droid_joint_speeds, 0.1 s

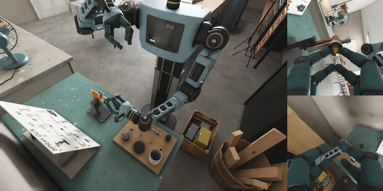R joints 59 54 -24 144 91 -72 139, 357 -52 1301, 40 76 -52, 67 -63 -40, 22, tips 19 -19 131, 19 19 131, -19 19 131, -19 -19 131. L joints 14 1 -21 76 -84 71 -109, 443 -94 994, -2 -100 -1, -30 0 95, 15, tips 20 16 130, 19 -15 131, -19 -6 128, -19 7 128. Torso joints 802. Base. Camera 732 281 1559, -56 -34 -75, -56 83 4

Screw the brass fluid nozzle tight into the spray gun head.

[0.00, 0.00, 0.00, 0.00, 0.00, 0.00, 0.00, 0.81, 0.000, 0.000, 0.000, 0.000, 0.000, 0.000, 0.000, 0.000, 0.000, 0.000, 0.000, 0.000, 0.00, 0.00, 0.00, 0.00, 0.00, 0.00, 0.00, 0.78, -0.002, 0.048, 0.002, 0.000, -0.048, -0.001, 0.000, -0.065, 0.008, 0.000, 0.065, 0.008, 0.000, 0.000, 0.000, 0.00]
